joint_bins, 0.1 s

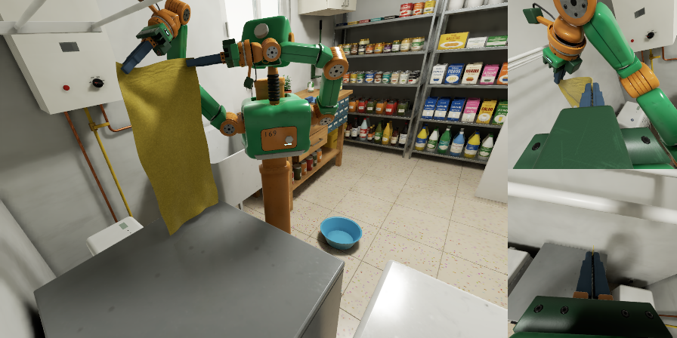R joints 168 42 -100 62 72 -114 -149, 335 -386 498, 67 -52 -53, -61 -79 0, 2. L joints 147 3 -87 81 -19 15 148, 217 -254 490, 0 -100 -6, -95 2 -30, 2. Torso joints 755. Camera 951 -117 510, -89 1 -46, 6 99 -9

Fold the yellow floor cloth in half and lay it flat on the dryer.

128 128 128 128 128 128 128 0 128 128 128 128 128 128 128 0 128
